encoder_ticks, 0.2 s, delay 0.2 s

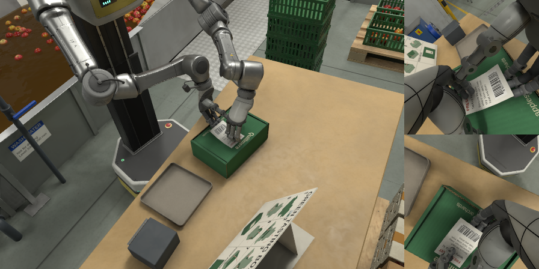R joints 50 20 -77 93 31 -80 -95, 635 -1 941, 85 0 -53, -53 1 -85, 85, tips 9 -6 134, 24 96 137, 6 95 132, -11 101 131. L joints 47 11 -37 63 54 -72 -40, 692 33 917, -3 17 -99, -23 96 17, 69, tips 12 -8 134, 25 -94 135, 6 -93 135, -11 -94 132. Torso joints 916. Base. Camera 1226 -572 1812, -52 41 -75, 70 70 -10
2615,2278,1171,3106,2400,1137,971,85,9,-6,134,24,96,137,6,95,132,-11,101,131,2579,2175,1625,2760,2659,1234,1588,69,12,-8,134,25,-94,135,6,-93,135,-11,-94,132,916,0,0,2048

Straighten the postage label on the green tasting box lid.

2608,2273,1159,3093,2394,1146,973,104,9,-5,134,25,129,127,6,137,127,-11,121,128,2586,2171,1624,2745,2663,1233,1584,73,11,-8,134,25,-94,135,7,-101,136,-11,-94,132,914,0,0,2048
